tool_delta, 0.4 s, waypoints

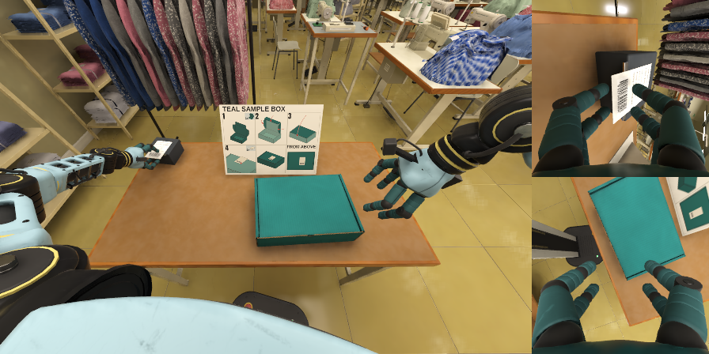R 247 335 212, -29 95 10, 34 0 94, 63, tips 18 -40 131, 19 40 131, -19 41 131, -19 -40 131. L -504 563 563, 12 64 76, 10 -77 63, 29, tips 19 23 131, 19 -23 131, -19 -23 131, -19 23 131. Base. Head 14 52. Camera 645, 0 79 62, 100 0 0

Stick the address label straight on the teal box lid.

R500500500500500500501t500500500i500500500m500500500 L500500500500500500478t500486500i500509500m500508500r500492500 B500500500
